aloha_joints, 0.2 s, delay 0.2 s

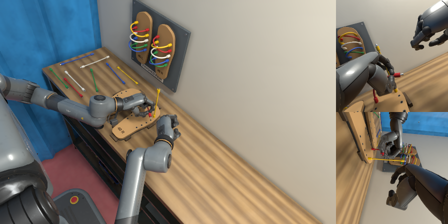R joints 3 41 -21 131 26 -35 -41, 580 -141 137, 87 -2 -49, 19 93 30, 8, tips 17 29 107, 25 64 109, 6 44 75, -13 40 67. L joints 20 38 -53 116 -31 -47 89, 569 0 91, 58 -38 -73, -78 2 -63, 0, tips 18 -37 107, 24 -50 108, 6 -45 63, -14 -42 56. Torso joints 617. Base. Camera 166 -424 779, 51 42 -75, 75 -65 15
[0.356, 0.656, -0.923, 2.024, -0.539, -0.819, 1.550, 0.00, 0.018, -0.037, 0.107, 0.024, -0.050, 0.108, 0.006, -0.045, 0.063, -0.014, -0.042, 0.056, 0.056, 0.716, -0.361, 2.291, 0.452, -0.607, -0.711, 0.09, 0.017, 0.029, 0.107, 0.025, 0.064, 0.109, 0.006, 0.044, 0.075, -0.013, 0.040, 0.067, 0.617, 0.000, 0.000, 0.000]

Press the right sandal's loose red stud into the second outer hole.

[0.552, 0.760, -1.088, 2.001, -0.451, -0.863, 1.224, 0.00, 0.022, -0.064, 0.088, 0.022, -0.026, 0.086, 0.006, -0.045, 0.063, -0.013, -0.042, 0.056, 0.057, 0.717, -0.360, 2.291, 0.453, -0.608, -0.711, 0.09, 0.017, 0.029, 0.107, 0.025, 0.064, 0.109, 0.006, 0.043, 0.075, -0.013, 0.040, 0.066, 0.616, 0.000, 0.000, 0.000]
